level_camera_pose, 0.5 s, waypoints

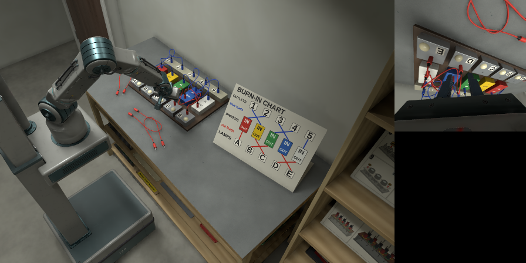R -130 1043 1118, 13 87 47, -96 0 27, 34. Base. Camera 1164, -1 75 66, 100 1 0
R467761529513587547404500527034 B500500500

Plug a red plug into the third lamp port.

R458741525509599510429500571034
